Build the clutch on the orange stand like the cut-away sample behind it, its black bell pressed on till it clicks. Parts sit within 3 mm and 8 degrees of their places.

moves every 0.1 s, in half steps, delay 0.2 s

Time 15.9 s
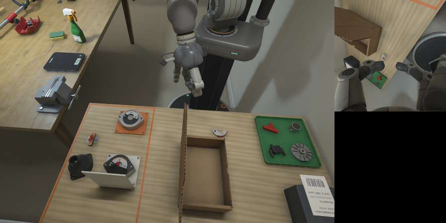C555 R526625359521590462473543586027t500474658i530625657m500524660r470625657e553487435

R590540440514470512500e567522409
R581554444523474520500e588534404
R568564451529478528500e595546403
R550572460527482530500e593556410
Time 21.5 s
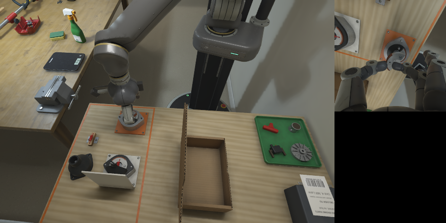C555 R462642346501600497482504598010t500481658i530596676m500514661r470594676e538515379

R498508501500500503500
hold
hold
hold
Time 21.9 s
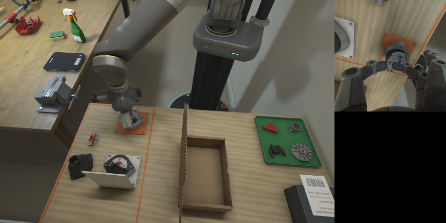C555 R461647346500600499483501599010t500481658i530596676m500514661r470594676e537520374

R499504498497502500500
R500508497
R500508500
R500508500
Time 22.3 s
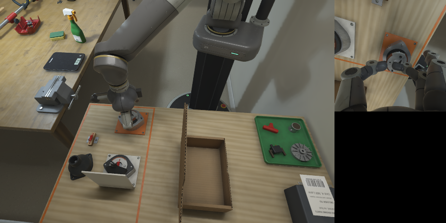C555 R461647345500600498484502599010t500481658i530596676m500514661r470594676e537520374

R501508502
R500506500
hold
hold
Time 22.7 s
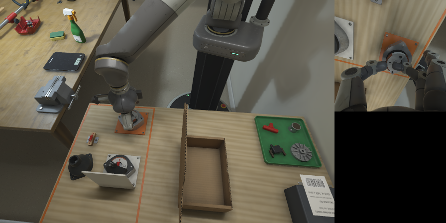C555 R461649345500600498484502599010t500481659i530596676m500514660r470594676e536521374

hold
R501502502
R501506502
R500510500
R500510500
R500508500
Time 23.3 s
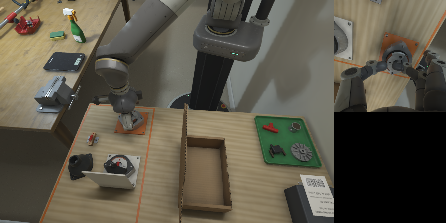C555 R461650345500600498484502599010t500481659i530596676m500514660r470594676e536521373

R500506500
R500504500
hold
hold
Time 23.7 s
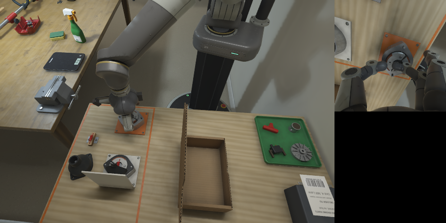C555 R461652345500600498484502599010t500481659i530596676m500514660r470594676e535522373

Rt500506497m500489495
R500502500t500500499m500499500
Rt500498500m500501500
Rt500497500m500503500
Rt500496500m500505500
Rt500496500i500502499m500506500r500502499
Rt500498500i500504498m500506500r500504498
Rm500505500
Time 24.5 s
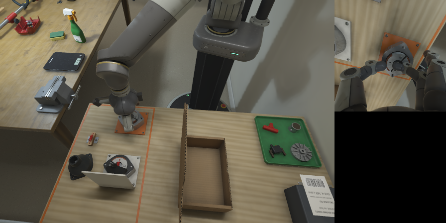C555 R461652345500600498484502599014t500478658i530596676m500516660r470594676e535523372

R500496500m500504501
R497482500499498498500
R490466497498494501500t500502499i500526482m500501500r500527483
R472462486494478505500t500504499i500523484m500496498r500525485
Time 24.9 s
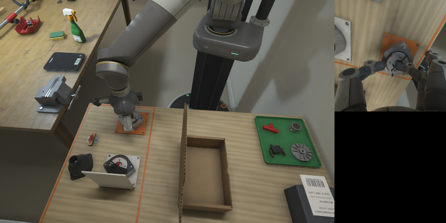C555 R461652345500600498484502599022t500476658i530599675m500521660r470597674e535522373

R455468476489460508500t500502500i500521485m500497500r500522485
R445480477486450515500t500502499i500507494m500497498r500507495
R443490478486444518500t500503499i500497503m500495498r500498501
R445494477489442518500t500499500i500501499m500500501r500502498
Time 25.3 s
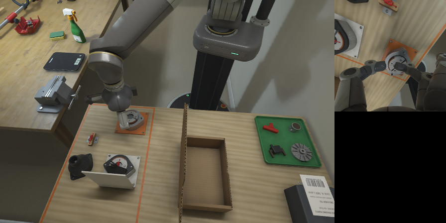C555 R455644342498600493467506594018t500478658i530621660m500520659r470622659e532519377

R443500478495440516500t500499501
R443506478504438512500m500502502
R443510478510440507500i500502498m500501500
R443512478516442501500
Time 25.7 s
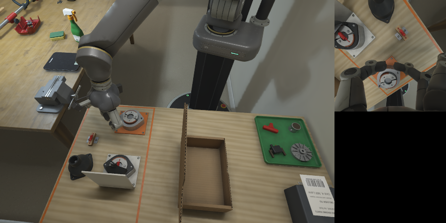C555 R443643337491598483428505570016t500479657i530623659m500518660r470623658e523518382

R443516478520444497500
R448522477519452496500
R457526480515462494500
R470526487509474496500
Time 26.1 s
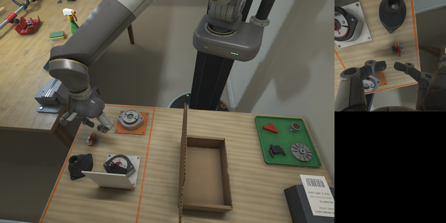C555 R430646332495600492405498530018t500478658i530624657m500519660r470624657e510531379

R481524494503484498500
R493514498500492500500
hold
hold
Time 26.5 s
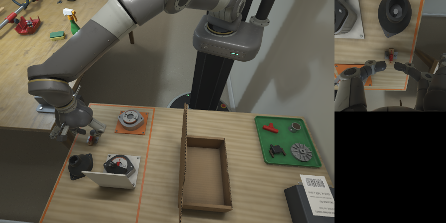C555 R423651329500600500400500508018t500478658i530625657m500519660r470624657e501545376

R500498500500500500500
hold
hold
R497514500
